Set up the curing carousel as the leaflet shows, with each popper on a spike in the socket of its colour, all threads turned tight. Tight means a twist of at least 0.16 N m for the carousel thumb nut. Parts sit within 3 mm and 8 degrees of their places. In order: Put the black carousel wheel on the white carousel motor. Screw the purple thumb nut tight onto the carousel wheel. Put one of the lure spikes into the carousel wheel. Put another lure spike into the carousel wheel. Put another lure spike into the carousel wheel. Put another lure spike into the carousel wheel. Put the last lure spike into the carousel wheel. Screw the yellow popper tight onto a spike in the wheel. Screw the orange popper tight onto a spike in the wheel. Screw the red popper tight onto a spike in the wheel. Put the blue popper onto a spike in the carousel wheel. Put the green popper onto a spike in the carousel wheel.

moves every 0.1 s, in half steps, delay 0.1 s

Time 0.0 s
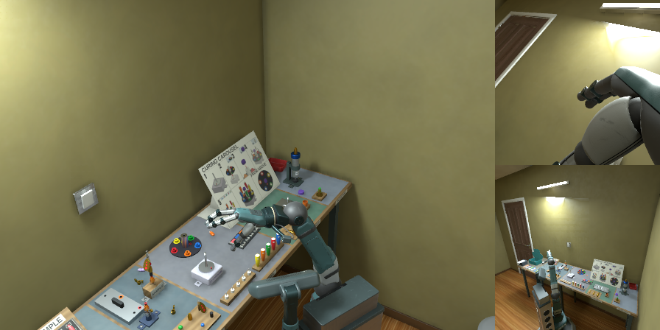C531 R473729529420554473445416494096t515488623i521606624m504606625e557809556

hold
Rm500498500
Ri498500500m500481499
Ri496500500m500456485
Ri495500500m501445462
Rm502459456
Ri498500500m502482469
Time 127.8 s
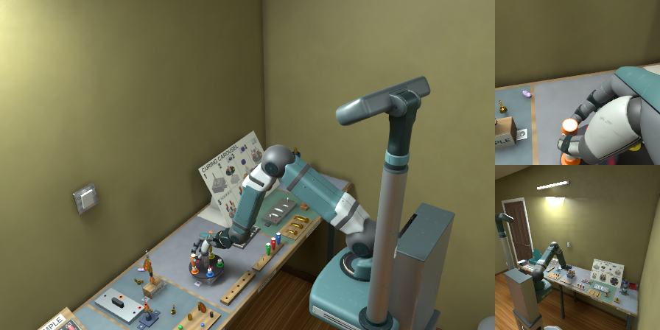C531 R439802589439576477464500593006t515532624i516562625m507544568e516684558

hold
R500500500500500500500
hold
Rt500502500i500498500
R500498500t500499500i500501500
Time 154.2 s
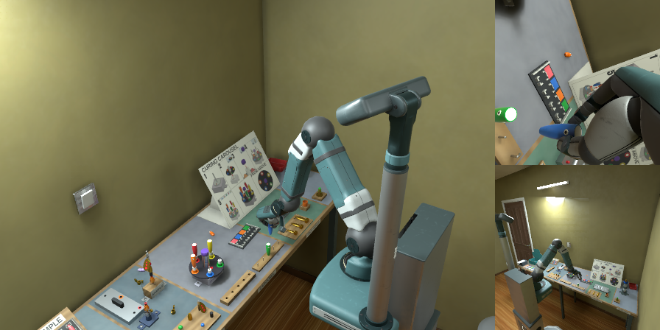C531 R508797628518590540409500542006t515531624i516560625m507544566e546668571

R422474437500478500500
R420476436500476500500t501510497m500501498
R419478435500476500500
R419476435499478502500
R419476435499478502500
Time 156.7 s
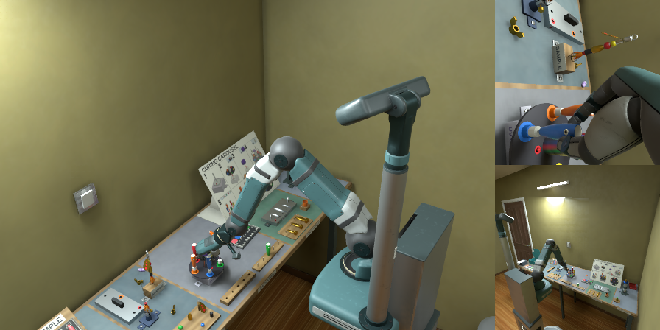C531 R452800584498592538400500496007t515531624i516560626m507545564e522674550

R499508504477528501500m500499502
R498502506477528501500m500499502
R499498504478528504500m500500502
R501498506478530504500t500505499
R501498506479530505500
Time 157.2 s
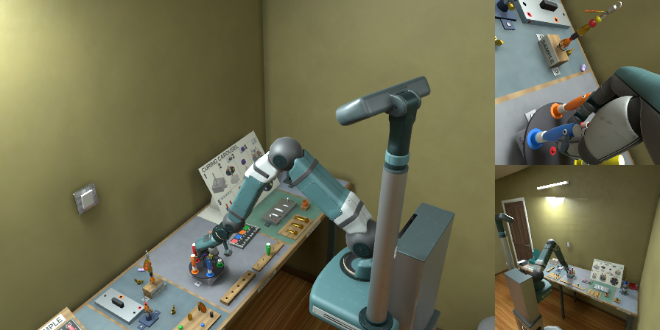C531 R452801585504598517402500522007t515531624i516560626m507544567e521675552

R501500506481530506500m499500501
R502500504480530508500
R502500504482530509500
R502500504482530509500
R503500502483530510500
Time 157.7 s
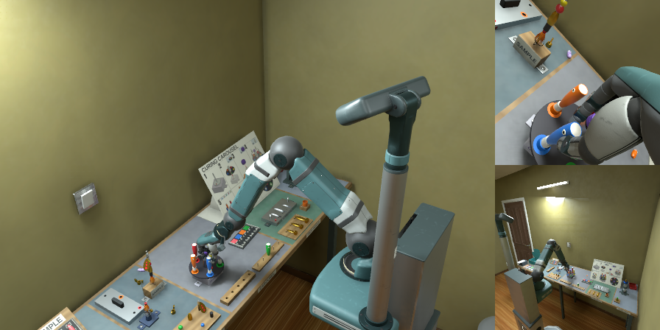C531 R452801585499600500411500546007t515531624i516560626m506544568e522675554

R505500503482530512500
R505500503484530513500
R503502502484528516500
R503502502484528516500
R505502503484528516500
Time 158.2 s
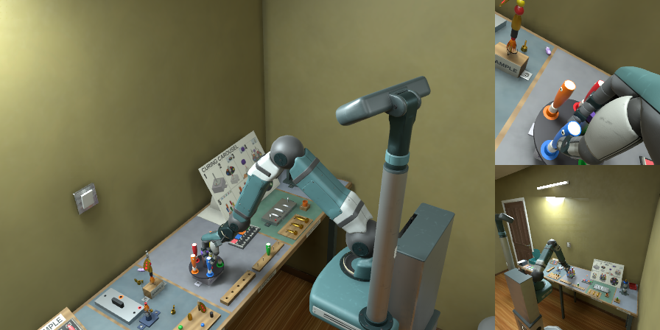C531 R452802585483597484430500571007t515531624i516560626m506544568e522675555

R506502502485528519500
R506502502485528521500
R506502502485526521500
R504502501487524523500
R506504499487524525500
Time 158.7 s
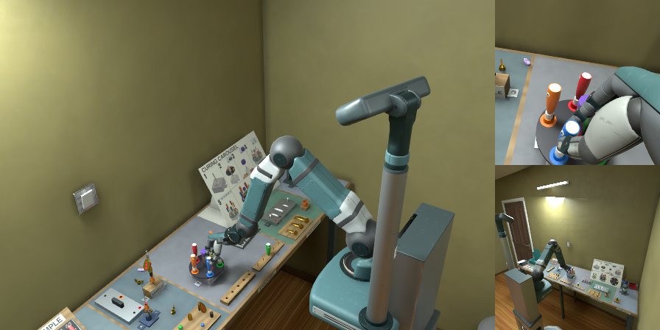C531 R453802585463590478449500586007t515531624i516560626m506544568e522676556

R506504499487522525500
R506504499489520524500t501504499i500495498m500500501
R504502501494512515500
R502502501498504506500i500496499
hold
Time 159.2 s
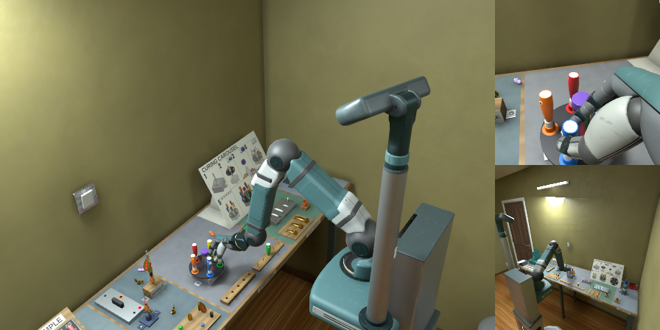C531 R453802585441578478465500594007t516531625i516560626m506544569e520679558

hold
hold
R500498500t500502499i500498499
Rt500499500i500501500
Rt500497500i500502500
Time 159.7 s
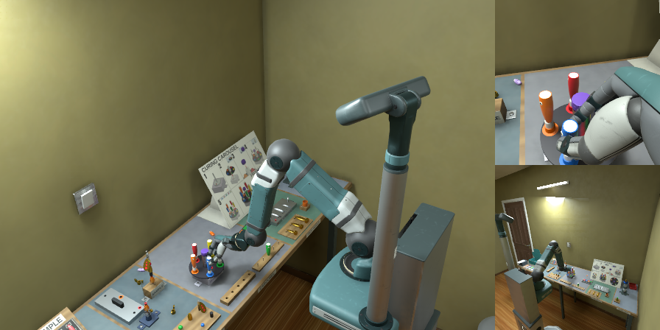C531 R453802585441577478465500594007t516530624i515561626m506544569e520679558

R500496500t500496500i499504500
R500478500t500494500i499508500m500500502
R502460501501500498500t500497500i500506500
R507450505503496492500t500499500m500500502
R516452511505494486500m500500502
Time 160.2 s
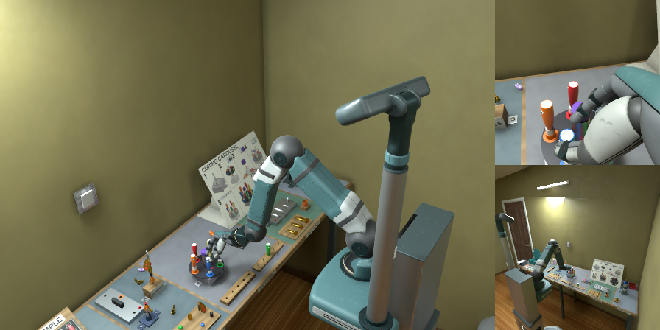C531 R454796586442578478465500594016t515525624i515568626m506544570e523676556

R531464521508494481500m500500502
R546478532510494478500m500500502
R559494541511492474500m500500502
R568508546513488470500i500499499
R568514546515486471500
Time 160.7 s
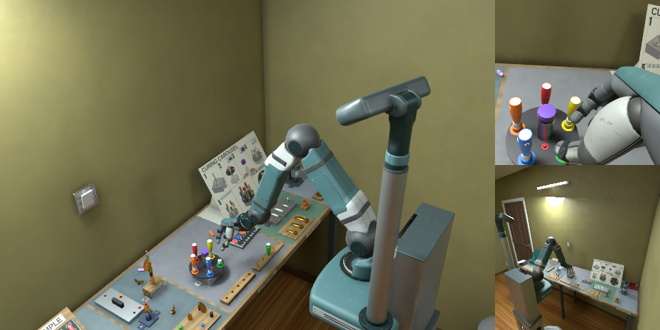C531 R464790592457589481459500591016t515525624i515569626m506544573e533666555

R564514544514484473500
R561516542514482473500
R558516540515480474500
R558516540516480477500
R558516540516480477500
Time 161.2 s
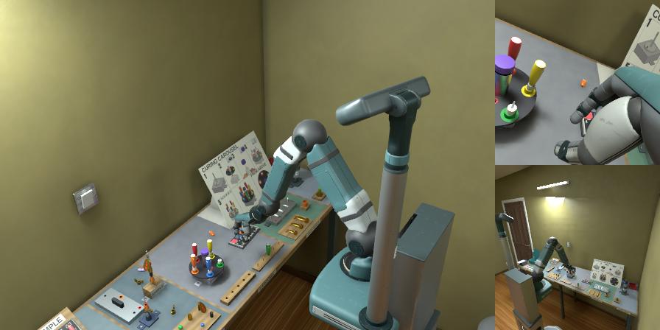C531 R484795605486599491443500582016t515525624i516567625m506544574e539665560

R556516538517478478500
R557518537519478479500
R557522537518478481500
R557528537518478481500
R553542532520478482500
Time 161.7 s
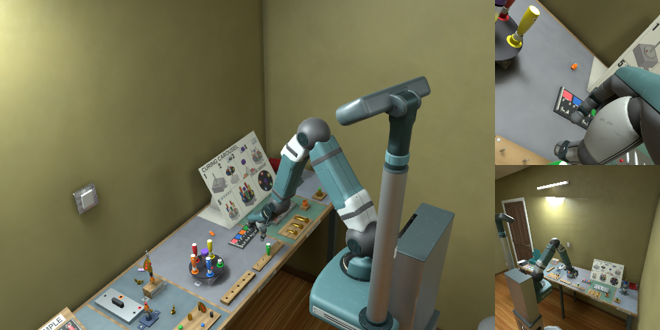C531 R499800615506600507427500569016t515525624i516567625m506544574e543667566

R544552525520478485500
R529556515516482487500
R514554507511486491500
R503546502
R500536500503498499500
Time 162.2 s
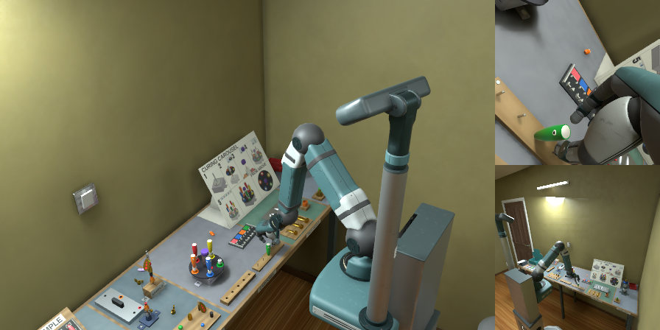C531 R508814620515596522417500556016t515525624i516568625m506544574e540676576

R500520500
hold
hold
hold
Rt500505500i500497500
hold
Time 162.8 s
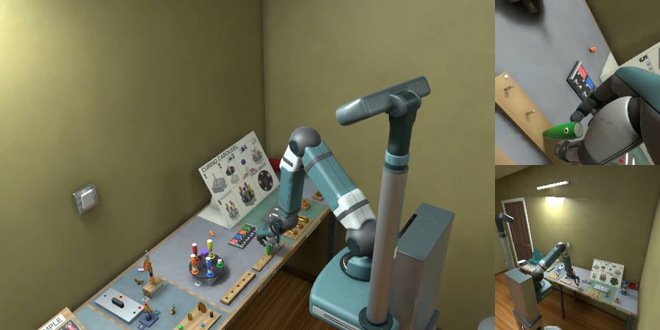C531 R508817621515596523417500555016t515525624i516568625m506544574e538680579

Rt500505500i500497500
Rt500504500i500496500
Rt500504500
Rt500504500i500496500
Rt500501500i500499500
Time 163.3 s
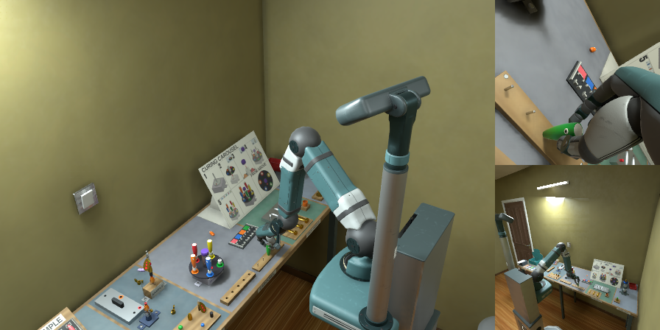C531 R508817620515596523417500555007t516532625i516563625m506544574e538680579

Rt500504498i500495498m500499499
Rt500508497i501492497m500500497
hold
R500490500t500509498i501493498m500500497
R500472500t501508498m500500497
R497456498500498500500m500500497
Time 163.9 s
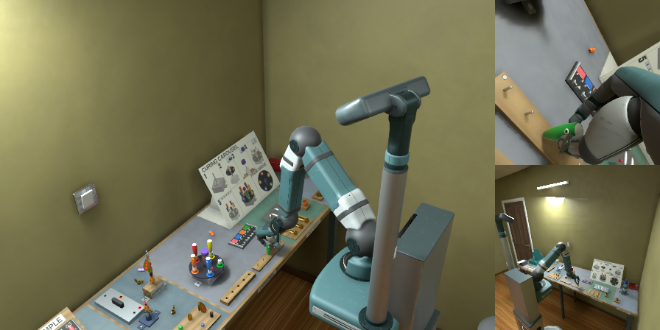C531 R508816620515596523417500555005t515533624i516562625m506544570e538680579

R491448496m500500497
R475444487500494500500
R454444476500488500500m500500497
R436448466500482500500
R421456460498480499500
